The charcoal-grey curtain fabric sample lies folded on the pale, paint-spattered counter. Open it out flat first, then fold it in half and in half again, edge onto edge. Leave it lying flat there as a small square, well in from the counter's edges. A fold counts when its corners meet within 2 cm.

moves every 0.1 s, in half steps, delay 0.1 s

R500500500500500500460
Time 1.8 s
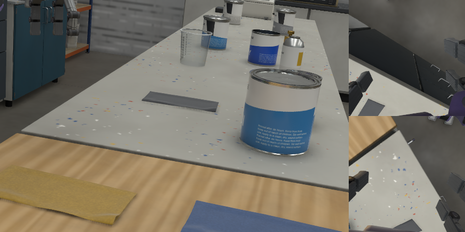C517 R443556549500600500446500584128e419528476 L402548628500600500446500584128e341507682

R512504514500506500460
R532512540500512500460
R547518558500516500500e535490550
R553520563500520500500
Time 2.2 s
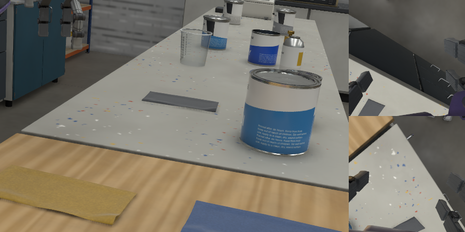C517 R448558555500600500451500587123e421527479 L402548627500600500446500584128e341507682

R556522565500522500460
R556522567502522498460
R558524570502522498460
R561526574500522498460e528484573
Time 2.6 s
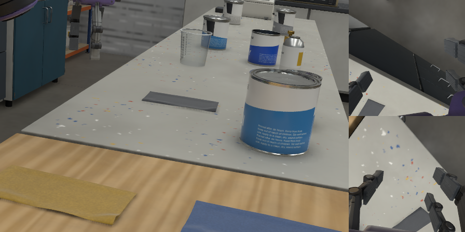C517 R460563569499600500466500594088e430525492 L402548627500600500446500584128e341507681

R564528578500524498460
R564528580502524498470
R564530578502524498500
R565530576502524498500e520502586
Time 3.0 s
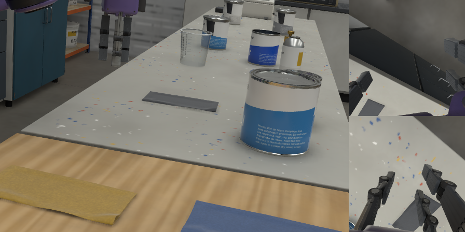C517 R474569586499600499483500599047e436523510 L402548627500600500446500584128e341507681

R563530574502524498500
R559530572501524496500
R556530571501522496500
R556528567500520498500
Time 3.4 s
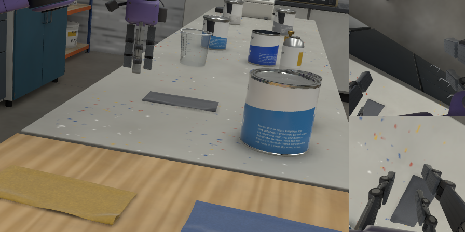C517 R487576601499600500501500600047e441525530 L402548628500600500446500584128e341507681

R553526563500520498500
R551526561502518498500
R536520543502514498500
R515508520
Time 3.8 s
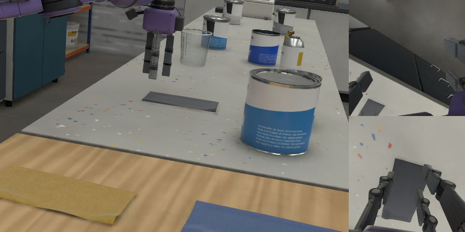C517 R498582615498600500515500599047e441531552 L402549628500600500446500584128e341507681

hold
R502498498
hold
R508516499
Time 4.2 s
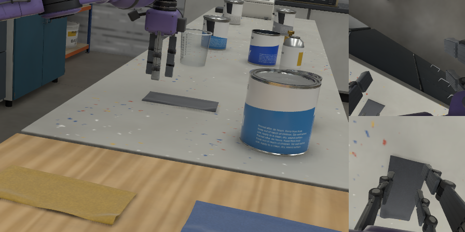C517 R499582616500600500517500599047e440532557 L402548627500600500446500584128e341507682

R520538495500504500500
R520546495e501518506
R510536499
R500520500
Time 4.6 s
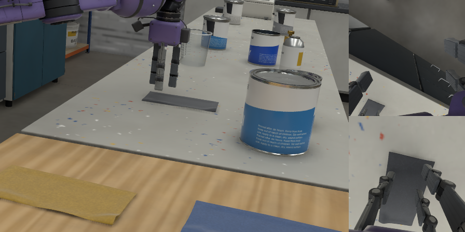C517 R502589615499600500518500598047e441535558 L403549627500600500446500584128e341507682

hold
hold
hold
hold
R500502500
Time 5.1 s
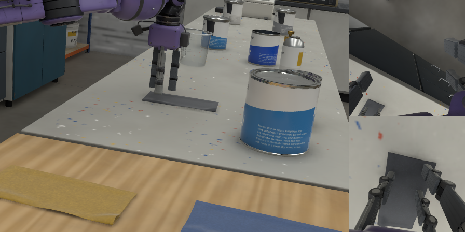C517 R502591615500600500518500598047e441536557 L402548627500600500446500584128e341507682

R500504500
R500506500
R500506500
R500508500
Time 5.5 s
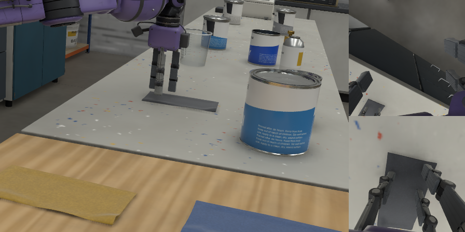C517 R502592615500600500518500598047e441537557 L402549627500600500446500584128e341507682

R500508500
R500506500
R500506500
R500506500
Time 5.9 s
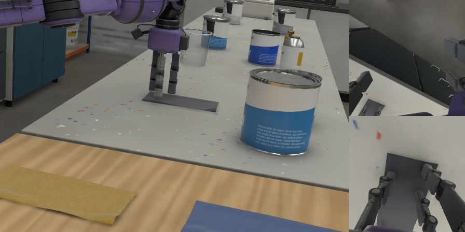C517 R502594615500600500518500598047e442537557 L402549627500600500446500584128e341507682

R502508500
R502508500
R500508500
R498506500
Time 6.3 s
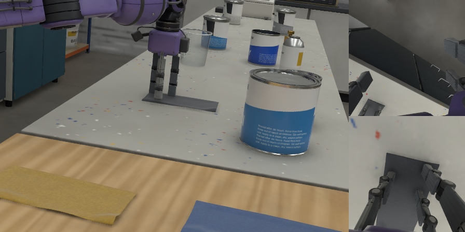C517 R502595615500600500518500598047e442538557 L402549627500600500446500584128e341507682

R500506500
R500506500
R500508500
R500510500
